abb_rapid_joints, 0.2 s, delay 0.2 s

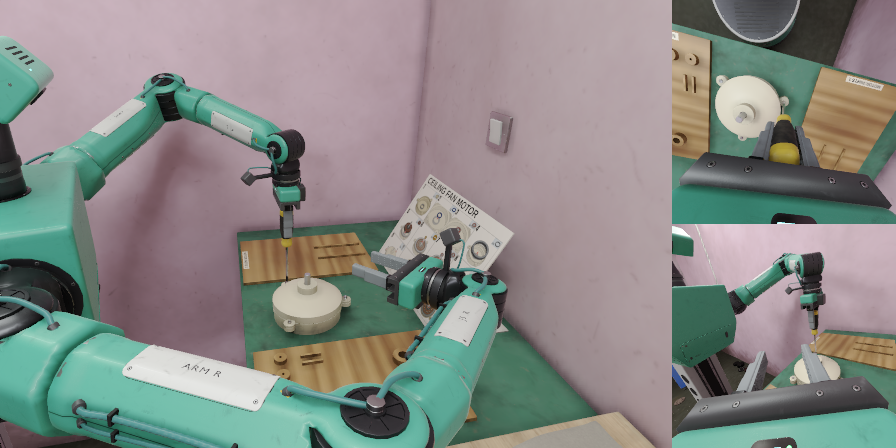R joints 89 48 -97 80 0 82 -97, 591 -162 262, -42 91 -3, 91 42 0, 50. L joints 121 37 -117 105 -68 77 49, 563 171 197, -1 0 -100, 19 98 0, 29. Torso joints 623. Base. Camera 207 -744 651, 43 80 -41, 88 -47 2
T_ROB_R: MoveAbsJ [89.5,47.6,-96.8,80.4,-0.2,82.1,-97.4], vmax, fine, tool0;
T_ROB_R: g_MoveTo 50.4;
T_ROB_L: MoveAbsJ [120.5,36.7,-117.3,104.7,-68.0,77.2,48.8], vmax, fine, tool0;
T_ROB_L: g_MoveTo 28.8;
Set_torso [623.2];
Set_base [0.0,0.0,0.0];

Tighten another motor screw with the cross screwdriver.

T_ROB_R: MoveAbsJ [89.4,47.6,-96.8,80.4,-0.2,82.1,-97.5], vmax, fine, tool0;
T_ROB_L: MoveAbsJ [124.8,34.4,-123.2,104.8,-64.5,73.6,99.2], vmax, fine, tool0;
T_ROB_L: g_MoveTo 18.9;
Set_torso [624.6];
